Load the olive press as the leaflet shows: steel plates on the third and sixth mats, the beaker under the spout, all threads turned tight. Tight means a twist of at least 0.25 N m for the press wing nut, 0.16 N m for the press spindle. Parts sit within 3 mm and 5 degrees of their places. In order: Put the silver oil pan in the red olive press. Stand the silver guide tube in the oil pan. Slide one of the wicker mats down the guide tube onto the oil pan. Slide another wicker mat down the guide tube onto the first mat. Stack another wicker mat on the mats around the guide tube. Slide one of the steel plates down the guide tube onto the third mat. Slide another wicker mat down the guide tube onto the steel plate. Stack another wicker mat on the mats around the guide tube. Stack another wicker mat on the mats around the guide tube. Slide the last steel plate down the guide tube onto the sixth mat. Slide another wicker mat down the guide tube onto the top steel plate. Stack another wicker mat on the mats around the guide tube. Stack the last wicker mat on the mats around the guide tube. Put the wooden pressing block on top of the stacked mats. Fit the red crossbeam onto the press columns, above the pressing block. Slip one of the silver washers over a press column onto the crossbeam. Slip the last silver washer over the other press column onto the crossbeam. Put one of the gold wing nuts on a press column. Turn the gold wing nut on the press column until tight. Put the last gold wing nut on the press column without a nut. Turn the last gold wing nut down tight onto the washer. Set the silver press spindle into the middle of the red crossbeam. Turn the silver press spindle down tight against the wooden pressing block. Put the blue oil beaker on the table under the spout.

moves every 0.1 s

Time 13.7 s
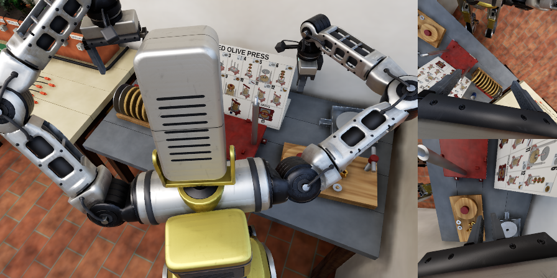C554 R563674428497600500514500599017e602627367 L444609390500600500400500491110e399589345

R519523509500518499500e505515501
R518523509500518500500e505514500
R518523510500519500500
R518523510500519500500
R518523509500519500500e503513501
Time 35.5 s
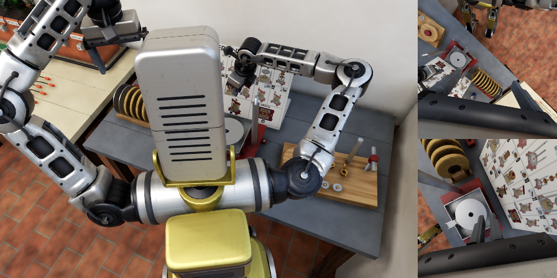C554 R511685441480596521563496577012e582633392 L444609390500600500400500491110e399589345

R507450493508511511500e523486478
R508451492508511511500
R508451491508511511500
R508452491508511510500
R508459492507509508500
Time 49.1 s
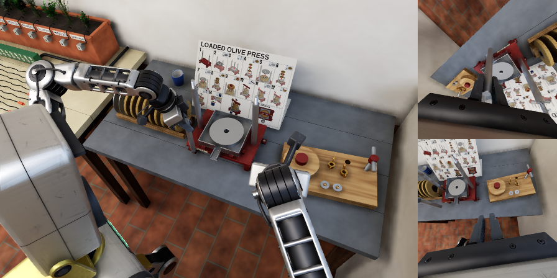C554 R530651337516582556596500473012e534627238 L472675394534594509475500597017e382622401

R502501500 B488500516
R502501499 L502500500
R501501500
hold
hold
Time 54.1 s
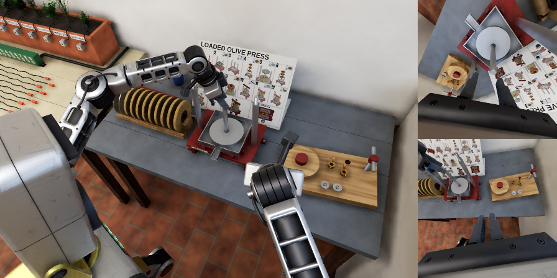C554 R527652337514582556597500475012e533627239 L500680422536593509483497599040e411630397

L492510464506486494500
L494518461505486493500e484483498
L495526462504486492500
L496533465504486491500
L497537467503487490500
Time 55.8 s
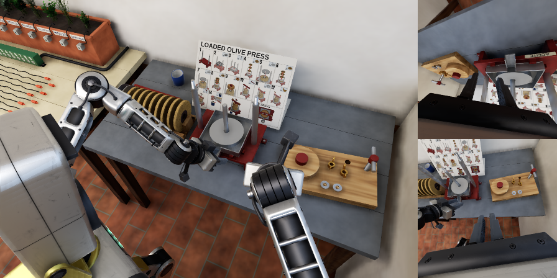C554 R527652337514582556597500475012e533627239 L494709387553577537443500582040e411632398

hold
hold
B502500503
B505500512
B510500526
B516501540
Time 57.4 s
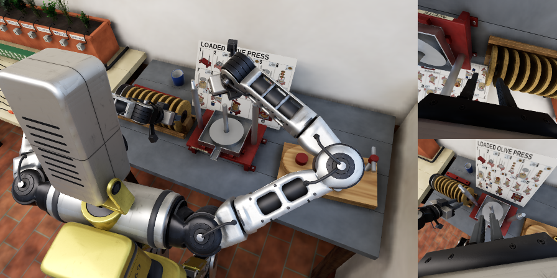C554 R502652409486582556597500525012e555627325 L449709437528577557410500544040e371632406

B505500515
R502500498 L502499499
hold
hold
hold
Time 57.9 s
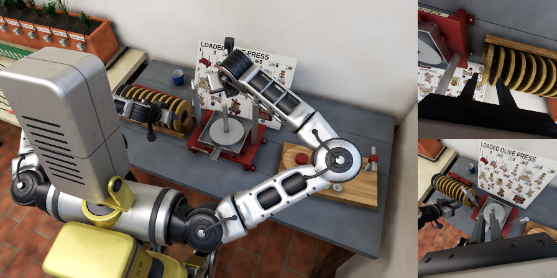C554 R500652411484582556596500527012e555627329 L447709438527577558409500542040e369632405

R500503500500501500540 L500500500500500500482
R501515500500505500540 L500500500
R502528500500510500540
R502531500499511500540
R501527499499510500540
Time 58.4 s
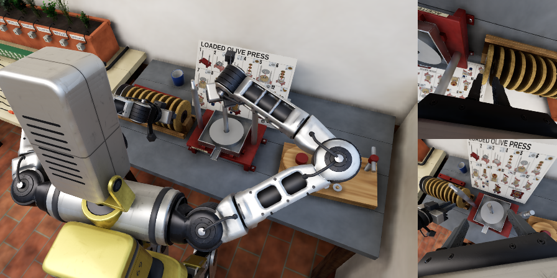C554 R501663411492582557599500514096e555629330 L447709438527577558409500542022e369632405

R501515500500506500524
R500505500
hold
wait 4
L500500499
hold
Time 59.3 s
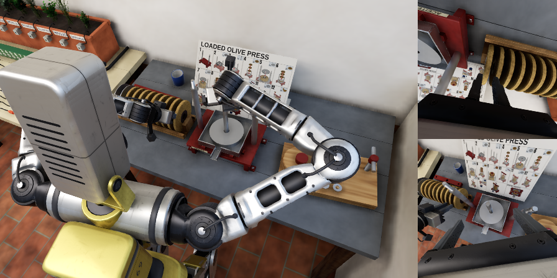C554 R501665411494582557599500510110e555630331 L446709438527577558409500542022e369632405

hold
hold
L503507505
L505514510
L506517512
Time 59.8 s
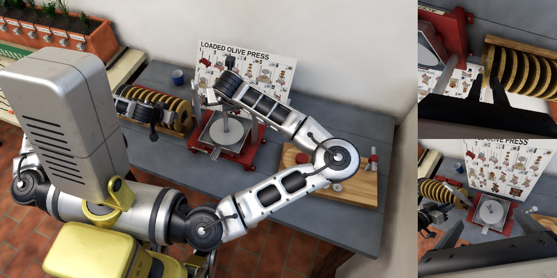C554 R501665411494582557599500510110e555630331 L448712440526577558409500541022e370634406

L506517512
L505515512
L504513511
L503508506
hold
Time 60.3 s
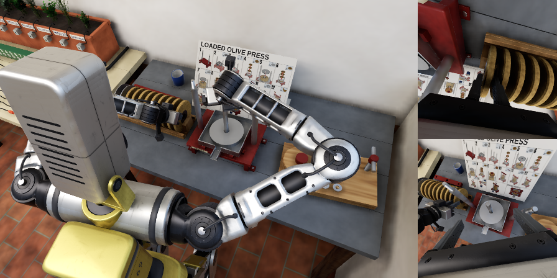C554 R501665411494582557599500510110e555630331 L450720446526577558409500542022e374640408

hold
L500499500500500500478
hold
hold
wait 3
L500498500
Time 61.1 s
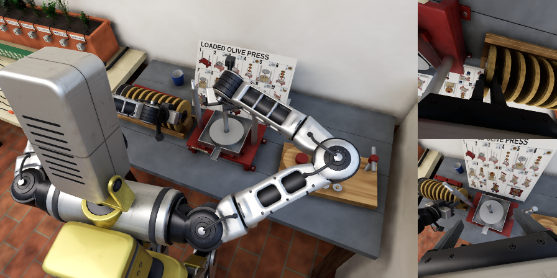C554 R501665411494582557599500510110e555630331 L450719446526577558409500542014e374640408

L500496500
L500494500e500494499
L500492500e501494499
L500481500e497487497
L500467500501500499500e493479494
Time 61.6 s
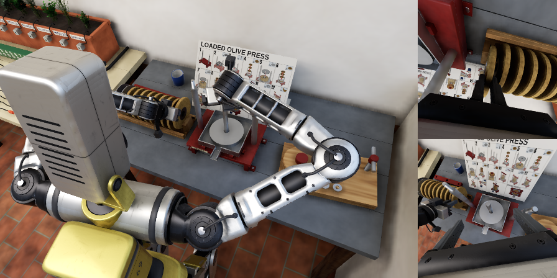C554 R501665412494582557599500510110e555630331 L450715446526577558409500542014e374636407

L501462500501500497500e489479493
L502463502500500494500e486482492
L507463506500501488500
L512463509500502484500
L515463511499502482500
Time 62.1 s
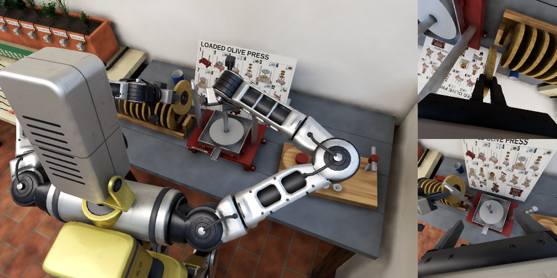C554 R501665411494582557599500510110e555630331 L453694448540572557411515543014e365629404

L516462513499501482500e489500497
L518462513498500482500e493497497
L519461512498500481500e496500499
L520461511498500481500e498501500
L520461510497500482500
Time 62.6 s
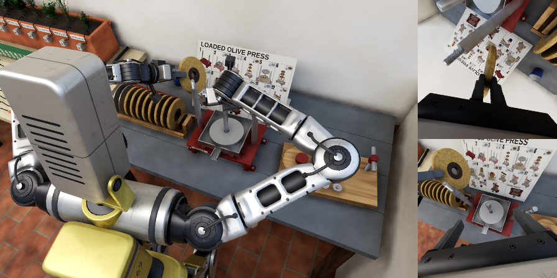C554 R500665411494582557599500510110e555630331 L465671455565555553424550542014e362629403

L522460507497500482500
L523460503497499482500
L524462496496499482500
L525467489495499482500e507503503
L524480479495499483500
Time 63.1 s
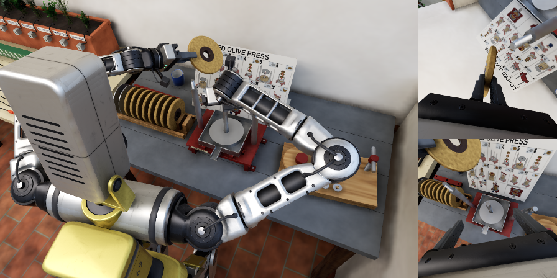C554 R501665411494582557599500510110e555630331 L478651452579536550445576534014e365630404

L522495469494499483500
L518509466494498483500
R500500500 L514519467493498482500
L511526469493499482500
L509531471492499483500
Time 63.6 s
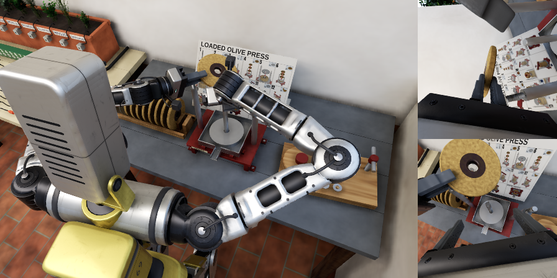C554 R501665411494582557599500510110e555630330 L485659436586518549468592522014e366656408

L508533472492498484500e507565491
L508534474492498484500
L507533477491498485500e510570475
L505531479492498487500e511569467
L504524485494498490500e509553468
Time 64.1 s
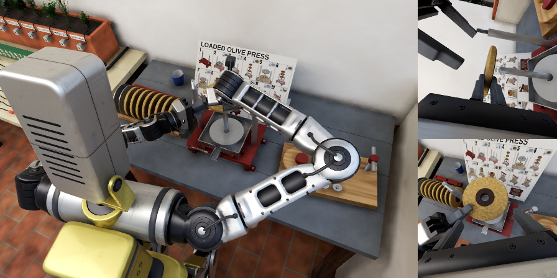C554 R501666411494582557599500510110e555630330 L489679421586502550496600503014e371693397

L503516490496499494500e506533476
L501508495498500497500e503515488
hold
hold
hold
hold
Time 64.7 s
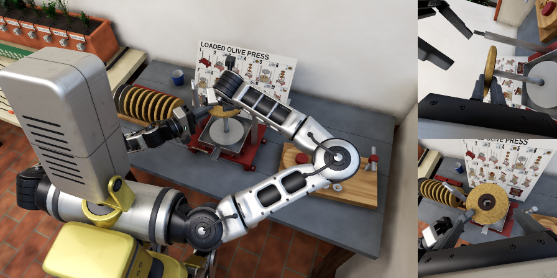C554 R501665411494582557599500510110e555630331 L489682420586500551500600500014e372701391

L503501493
L506502487501500499500
L506505487
L503510492
L501515497500500500500
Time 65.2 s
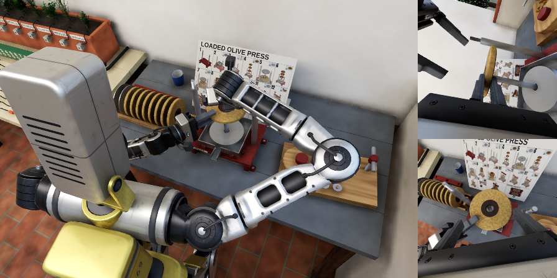C554 R501665411494582557599500510110e555630330 L491684415586498551501600502014e375706387

L500521500499500501500
L500533503496500505500e498510488
L499544507493499508500e496507491
L498548508491499509500
L497546509492500509500
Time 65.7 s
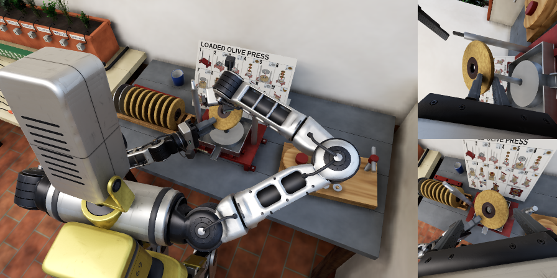C554 R500665411494582557599500510110e555630330 L490699416586502551497600500023e373712380

L498544509493500509500
L498542509493499509500
L499536508493499508500e498495507
L499525505495500506500
L499514503498500503517
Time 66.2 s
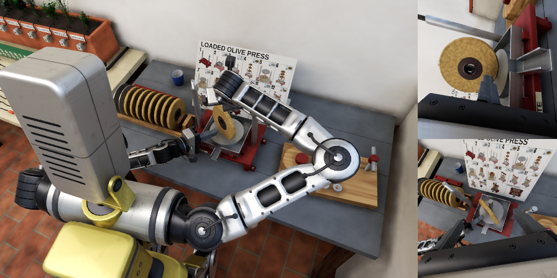C554 R501665411494582557599500510110e555630330 L490716420585516550486599492000e372712380

L499505501499500501500
hold
hold
hold
L490498494
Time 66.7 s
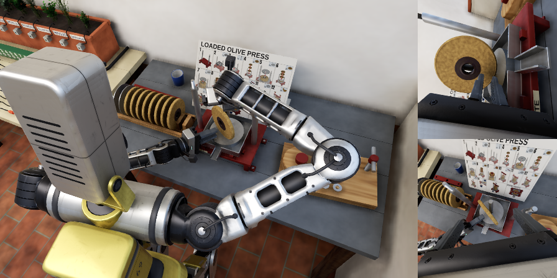C554 R501665411494582557599500510110e555630331 L489717420585517550485599492017e372712380

L481496488
L479496487500500501500
L482496490501500502500
L485496495502502507500
L485495501504503512505e484474524
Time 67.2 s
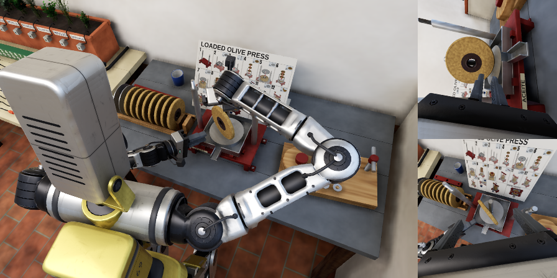C554 R501665411494582557599500510110e555630331 L479715415584520550480598493017e362709380

L484494505505503515500e485466529
L482493507506503517500
L481493508506504518500
L482494509505504518500
L482494510506504518500
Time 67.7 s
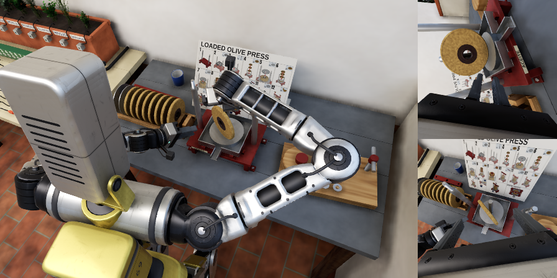C554 R501665411494582557599500510110e555630331 L469711419577542548448585508022e355690394

L481494510506504518500
L481495510505503518500
L481496511505504518500e496468512
L481497512506504518500e496469510
L481498513506504518500e497474507
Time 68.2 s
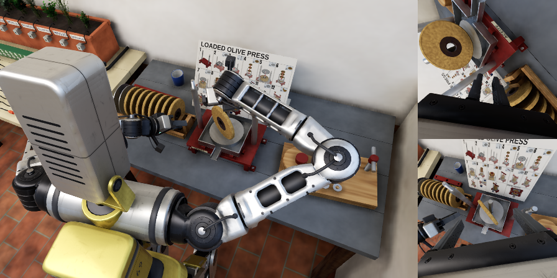C554 R501666411494582557599500510110e555630330 L459708425565558549426564521022e352673401

L481499513506504518500e500476506
L481500513506503518500
L482501513505503517500
L482502514505504517500
L481502515506504518500
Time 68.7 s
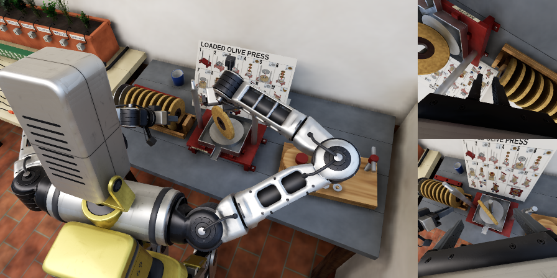C554 R501665411494582557599500510110e555630331 L449708433547571553412534533022e352662403

L482501514506504518500
L483500514505503517500
L484501513505503515500e506487503
L488501509504503511500
L492500506502502508500
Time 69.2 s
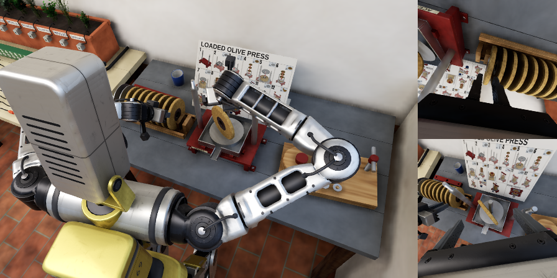C554 R501665411494582557599500510110e555630331 L440709440528576558409502541022e354656404

L496500503501500504500
hold
L500500500500500500500
hold
hold
R499508497501495500500
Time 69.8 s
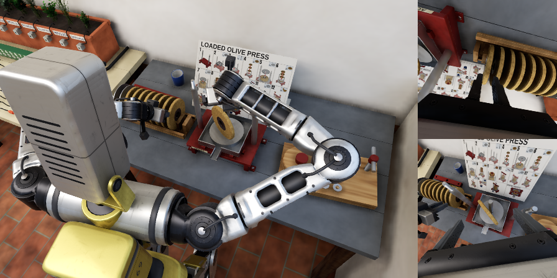C554 R500666411493582557599500511110e555630331 L440709441526576559409500541022e354655404

R499516493502490501460
R501521493502486501460
R504523494502485501460
R506525497503484501460
R508525498503484501462
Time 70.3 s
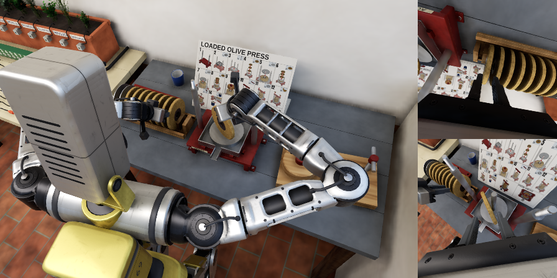C554 R502678408476579557592500538030e560640322 L440709441526576559409500541022e354655404

R509523499502486501500
R508520500502488501500
R505515500502491501500
R503509499502494500500
R502504500
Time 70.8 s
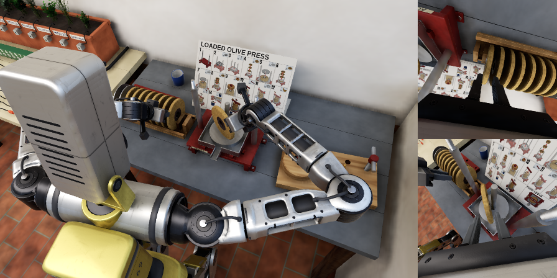C554 R505686408466577554585500553030e562646317 L440709441526576559409500541022e354655404

hold
hold
R500500500
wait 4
R500500499
hold
hold
hold
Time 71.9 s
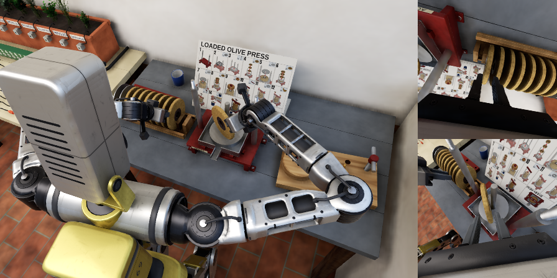C554 R505687408466577554584499554030e562646316 L440709441526576559409500541022e354655404

R496507505e498495507
R493514510499499501500e497497514
R492516512
R492517511
R492516510
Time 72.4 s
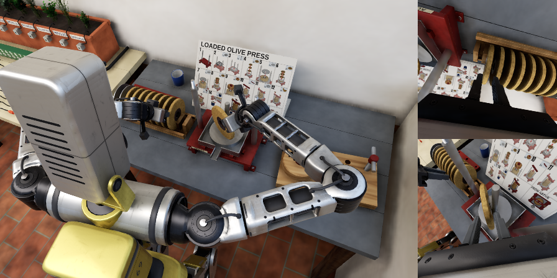C554 R502693413465577553584501554030e561646323 L440709441526576559409500541022e354655404

R493514509
R497508506
R499502502
hold
R500500499500500500470
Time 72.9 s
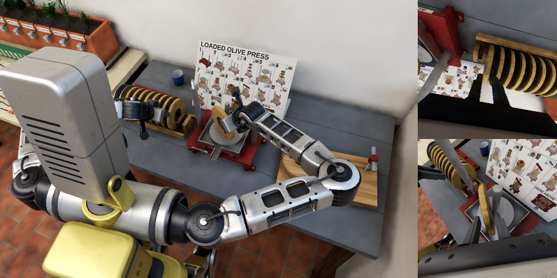C554 R500697415465577553584501554030e560646327 L440709441526576559409500541022e354655404

hold
R500500500
hold
hold
hold
R498484499
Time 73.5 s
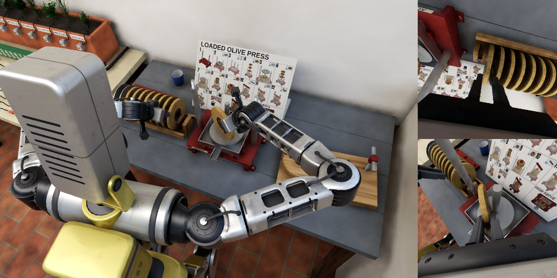C554 R500697415465577553584501554014e560646327 L440709441526576559409500541022e354655404

R497469498
R496464498
R496468498
R497477497499502504500
R497487496498504509500
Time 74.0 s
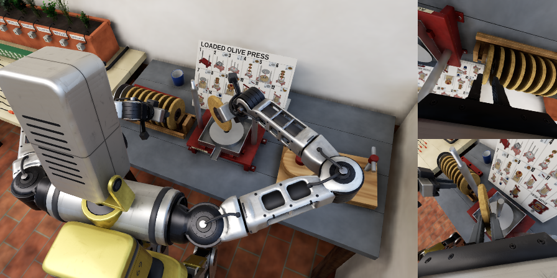C554 R499682414465577553584501554014e560642326 L440709441526576559409500541022e354655404

R497490494497506514500
R496491491496506516500
R496490490496507517500
R496490490496507517500
R497491491496507517500
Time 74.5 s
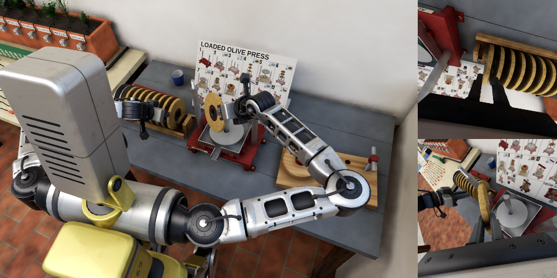C554 R496676409449567554585532542014e562645318 L440709441526576559409500541022e354655404

R498491492496507517500
R501492493496507517500
R504493496496506517500
R506497500496506517500
R507500504497507517500
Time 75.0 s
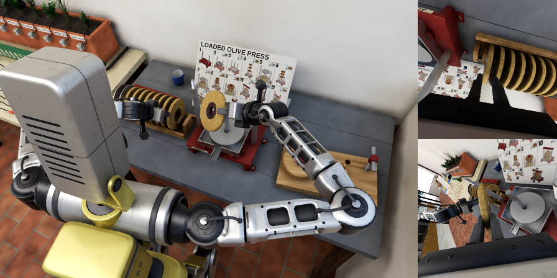C554 R497673407436552557574561528014e563649310 L440709441526576559409500541022e354655404

R508502506497507517500
R508503507496507517500
R507505507496507517500
R506505507497507517500
R506505507497506517500
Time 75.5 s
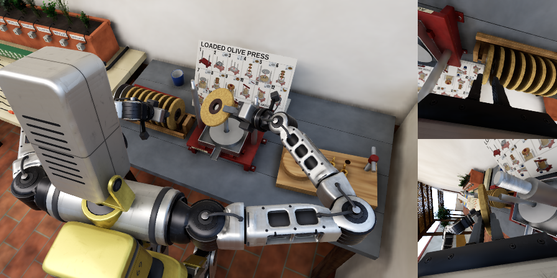C554 R501675410430533563553583515014e563653307 L440709441526576559409500541022e354655404

R506506507497506517500
R505506507497507517500
R505506507496507517500
R505506506496506517500
R505507506497506517500
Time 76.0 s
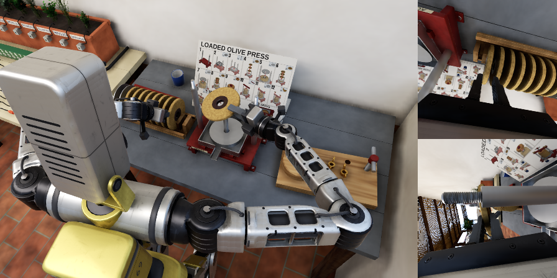C554 R504679414430515570525597504014e563658307 L440709441526576559409500541022e354655404

R505507505497507517500e499508502
R504506504498506515500
R503504503498504511500
R502503502499503507500
R501501501500501504500
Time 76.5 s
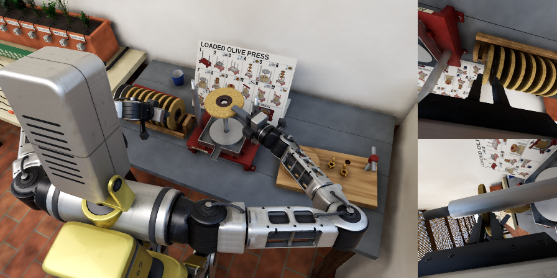C554 R507682416436501577501600499014e562662307 L440709441526576559409500541022e354655404

R500500500500500502500
hold
hold
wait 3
R499498500
hold
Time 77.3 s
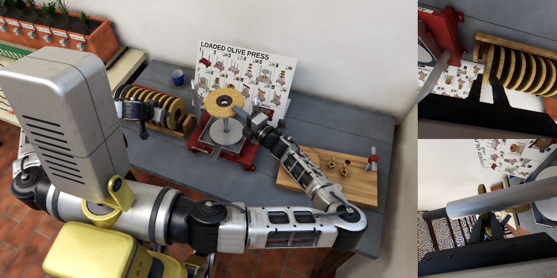C554 R507682416436501577500600499014e562662308 L440709441526576559409500541022e354655404

hold
hold
R501509500501500500500
R501519501502500500500
R501526501500500500500
